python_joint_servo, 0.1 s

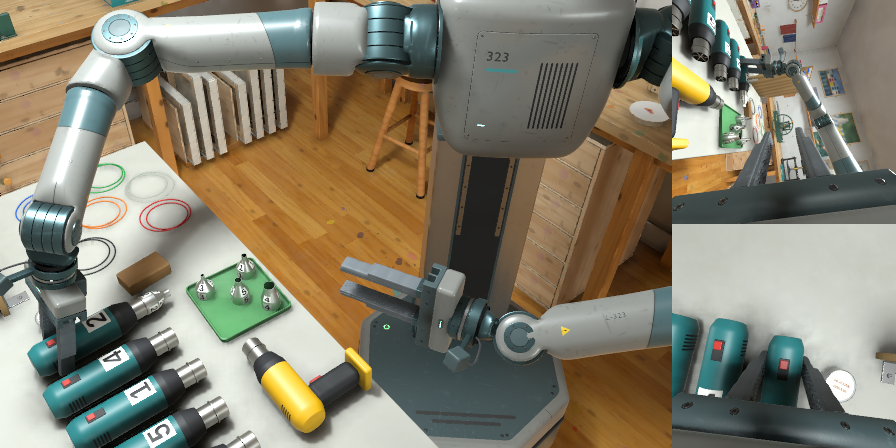R joints -48 92 24 86 -98 56 48, 470 -768 824, 17 -18 -97, -71 -70 0, 55. L joints 78 10 -107 95 20 29 -39, 429 -280 1001, -38 -92 1, -1 1 100, 40. Torso joints 696. Camera 1108 -246 1724, -74 -6 -67, -7 100 -1
right.servo_j([-0.837, 1.613, 0.426, 1.495, -1.714, 0.980, 0.832])
right.gripper.move(0.055)
left.servo_j([1.354, 0.168, -1.860, 1.650, 0.355, 0.509, -0.687])
left.gripper.move(0.040)
torso.move(0.696)

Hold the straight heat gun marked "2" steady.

right.servo_j([-0.846, 1.623, 0.419, 1.488, -1.696, 0.969, 0.826])
right.gripper.move(0.045)
left.servo_j([1.354, 0.168, -1.860, 1.649, 0.355, 0.510, -0.687])
